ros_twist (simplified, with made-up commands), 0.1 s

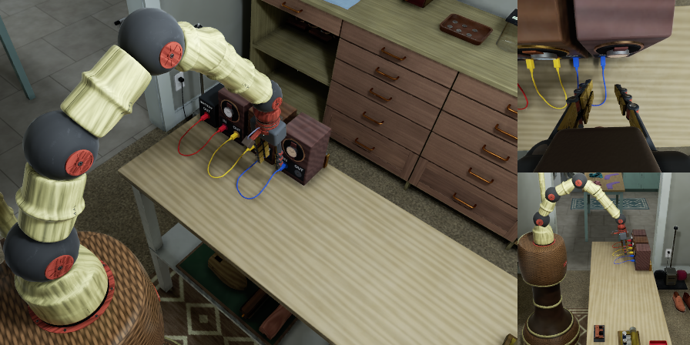R 655 142 135, 16 5 -99, 28 -96 0, 46. Base. Camera 88 -568 1127, 39 52 -76, 83 -55 4

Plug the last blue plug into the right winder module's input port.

twist: {linear: {x: -0.012, y: -0.007, z: 0.012}, angular: {x: 0.00, y: 0.00, z: 0.00}}
gripper: {position: 0.046}
cmd_vel: {linear: {x: 0.000, y: 0.000}, angular: {z: 0.00}}
